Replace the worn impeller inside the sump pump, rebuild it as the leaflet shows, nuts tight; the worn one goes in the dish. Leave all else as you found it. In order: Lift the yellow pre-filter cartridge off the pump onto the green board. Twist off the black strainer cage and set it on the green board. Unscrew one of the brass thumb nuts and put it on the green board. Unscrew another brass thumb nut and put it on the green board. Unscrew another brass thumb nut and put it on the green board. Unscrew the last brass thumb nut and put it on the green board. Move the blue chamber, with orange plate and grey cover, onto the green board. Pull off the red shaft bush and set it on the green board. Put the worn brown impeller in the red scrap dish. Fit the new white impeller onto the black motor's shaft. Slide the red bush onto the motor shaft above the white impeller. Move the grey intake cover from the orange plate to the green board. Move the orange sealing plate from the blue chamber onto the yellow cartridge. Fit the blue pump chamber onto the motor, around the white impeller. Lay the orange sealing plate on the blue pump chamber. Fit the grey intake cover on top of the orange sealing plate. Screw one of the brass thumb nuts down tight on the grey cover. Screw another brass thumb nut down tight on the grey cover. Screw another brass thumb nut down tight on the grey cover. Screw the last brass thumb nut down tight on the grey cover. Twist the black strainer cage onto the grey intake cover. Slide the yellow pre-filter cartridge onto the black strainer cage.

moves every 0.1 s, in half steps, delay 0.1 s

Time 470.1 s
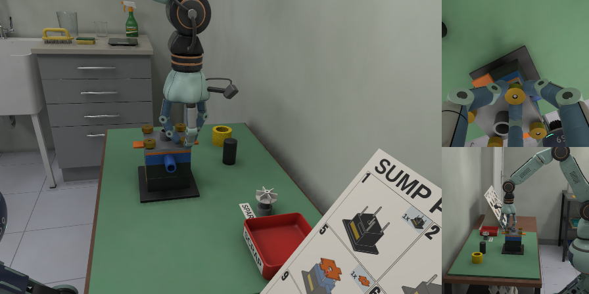C526 R487569403500600500433500426020t500482647i516509646m485509647e420455387

R500500500500430500500
R500500500500398500500
R499500498500386500500m512492494
R499500498502386499500t500510496i490494495m513492494
R499500498502386499500t500511495i488493494m514491493
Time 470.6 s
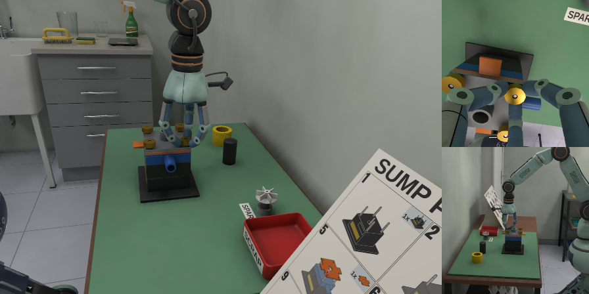C526 R487569403499600500504500400020t500482647i516509646m485509647e420455387

R500500500500388500500t500512495i487493493m515491492
R500500500500388500500
R500500500500386500500
R499500498502384499500
R499500498502386499500
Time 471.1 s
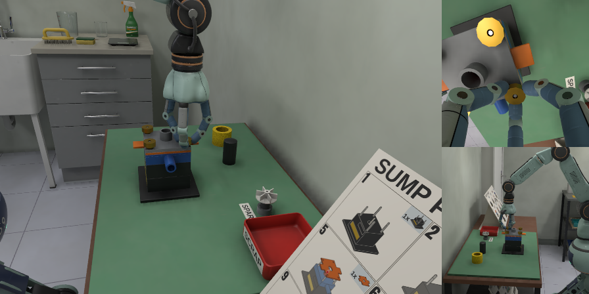C526 R487569404499600500593500464020t500482647i516509646m485509647e420455387

R501500497500386500500
R502500499499386498500
R502500499500386500500
R502498499500388500500
R502500499502388499500
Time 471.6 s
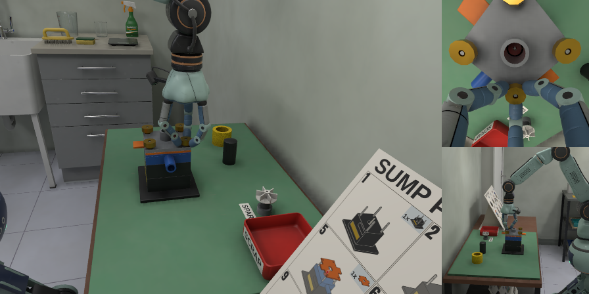C526 R487569403499600499576501565020t500483647i516509646m485509647e420455387

R500500500502386499500
R502498499500386500500m514490492
R502500499500386500500
R500500500502386499500
R500500500501386497500
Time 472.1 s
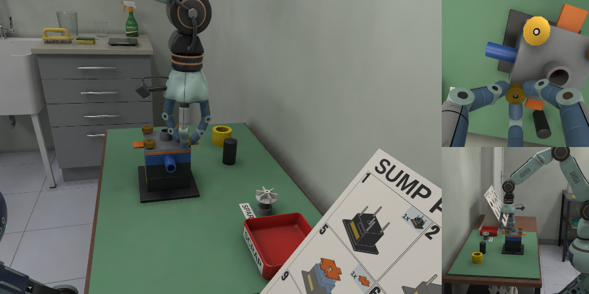C526 R487569403499600500490500600020t500483647i516510646m485509647e420455387

R500500500499386498500t500510495i488494494m513490493
R500500500500386500500t500511495i487493493m514490492
R502500499500386500500
R500500500500416500500t500506498i494496497m508495497
R500498500t500499500i501500500m501500500
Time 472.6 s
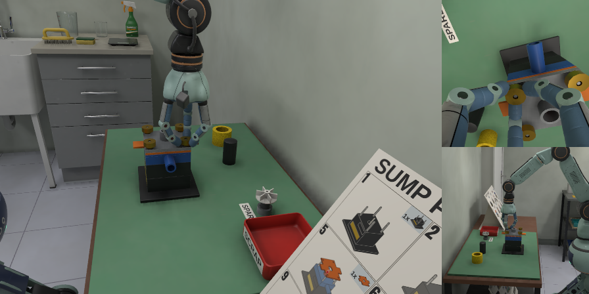C526 R487569403500600500409500542020t500483646i515510646m484509647e420455387

R500498500500508500500t500498500i502501500m499501500
R500498500500534500500t500496500i504502500m497502500
R500498500500560500500m497501499
R500496500500592500500i502501500
R500496500500612500500t500498499m498501499
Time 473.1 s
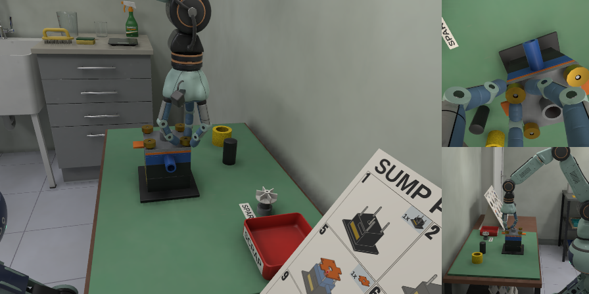C526 R487568403500600500423500564028t500478647i519512646m481511647e419454386

R500498500500618500500t500499500
R500498500498618501500t500499500
R500500500499620503500
R500500500500618500500
R500500500500616500500
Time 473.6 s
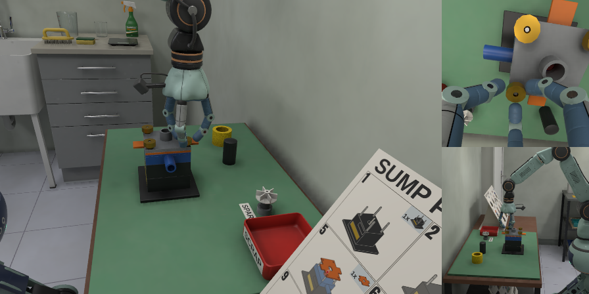C526 R487568403499600500523500597030t500477647i519512646m480512646e419454386

R500500500500618500500
R500500500500620500500
R500500500500618500500
R500500500501616502500
R500500500501620502500
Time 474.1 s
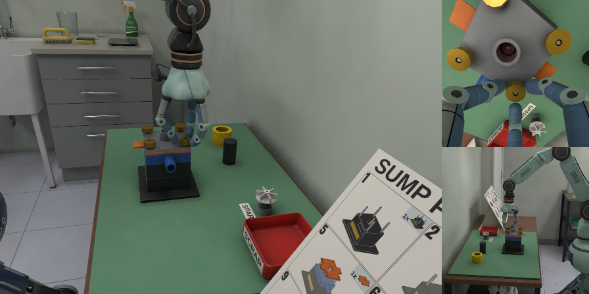C526 R487568403500600500597500522030t500477647i519512646m480512646e419454386

R500500500500618500500
R500500500498620501500
R500500500498620501500
R500500500500618500500
R500500500500618500500
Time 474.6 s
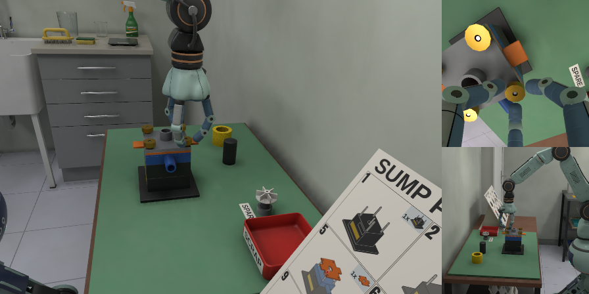C526 R487568403500600500554500416030t500477647i519512646m480512646e419454386

R500500500500618500500
R500502500500620500500
R500504500500618500500t500505500i497498500m504498500
R500506500498618501500
R500504500498590501500t500505500m504498500
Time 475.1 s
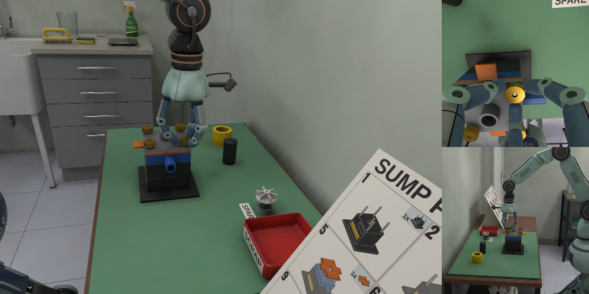C526 R487569403500600500448500415025t500480647i518511646m482510647e419454387

R500502500500542500500t500501500i497498501m504497500
Ri497498501m500499500
R500500500500502500500i496497500
Rt500505498i497498498m504497498
Rt500509496i493496495m510494495
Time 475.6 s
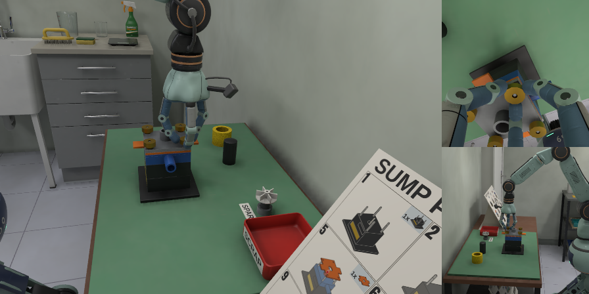C526 R487569403500600500432500427023t500480647i516509647m483510647e419454387

R500500500500474500500i492496495
R500500500500428500500t500509496i491495495m510493495
R502500499500396500500i492494496
R500500500502388499500i492493496m511494495
R500500500502388499500t500510496i491492495m513493494
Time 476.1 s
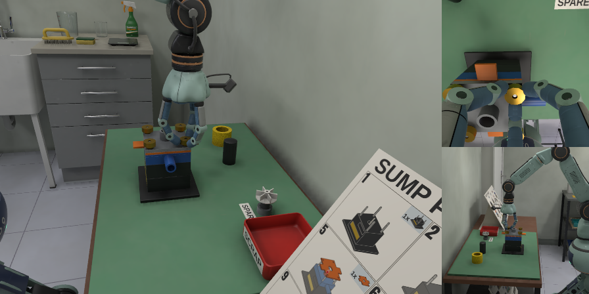C526 R487569403499600500482499402020t500482646i514510646m484509646e420455387

R500498500500386500500t500511495i489491493m514493493
R500500500500386500500t500512495m514492493
R500500500502386499500
R500498500502388499500
R500500500500386500500
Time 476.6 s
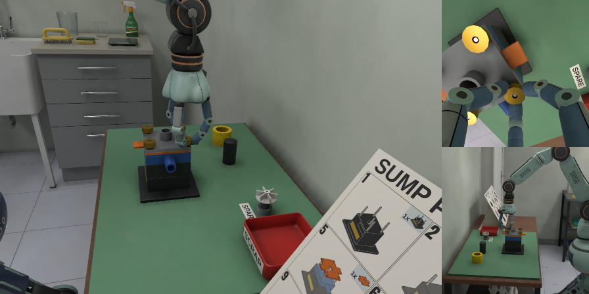C526 R487569403500600500583500445020t500482647i514509646m485509646e420454387

R500500500500384500500
R499498498500386500500
R499498498502388499500
R500500500502388499500
R500500500500386500500
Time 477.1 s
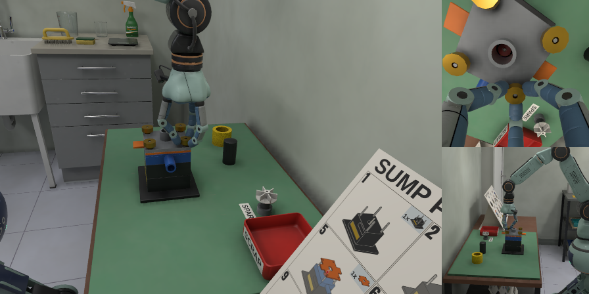C526 R487569403500600500593500537020t500482646i515509646m485510646e420454387

R500498500499386498500
R499500498500386500500i488490493
R499500498500386500500
R502498499500386500500
R500498500502388499500
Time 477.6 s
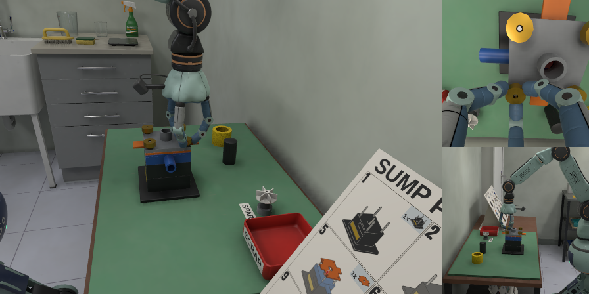C526 R487569404500600499500501600020t500483646i515510646m485510646e420455387

R499500498502388499500
R501500497500386500500
R502500499500386500500
R500500500500386500500
R500498500500414500500t500505498i494494497m507495497
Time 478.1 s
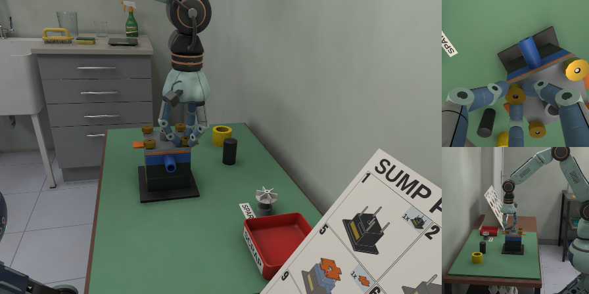C526 R487569403499600500419499558020t500483646i515510646m485510646e420455387

R500498500500464500500t500501500i500500501m501500500
R502498499500508500500t500498500i502501500m498501500
R501498497500534500500t500496500i503502500m497502500
R500498500500562500500
R500496500500592500500
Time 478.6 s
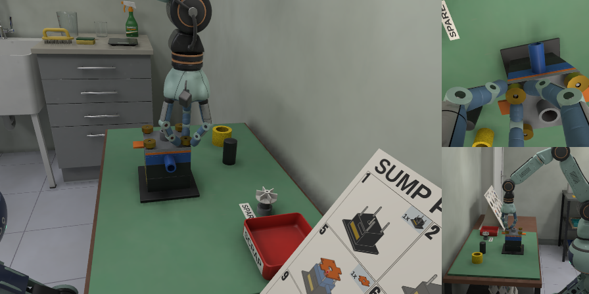C526 R487568403499600500418500557027t500479647i518512647m482512647e419454386

R500496500500612500500
R500498500498618501500t500499500i501500500m499500500
R500498500498618501500i501500500
R500500500500618500500m499499500
R500500500500618500500i501500500
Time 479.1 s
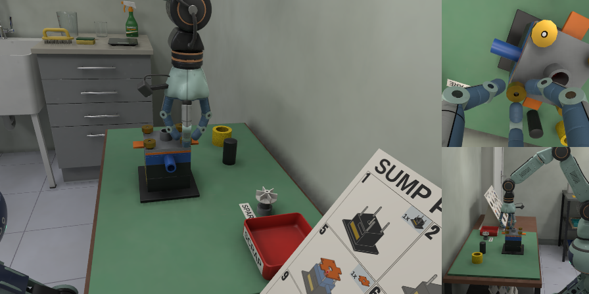C526 R487568403500600500501500600029t500477647i519512647m481512647e419454386

R500500500500618500500
R500500500500620500500
R500500500500620500500
R500500500501618502500
R500500500501618502500
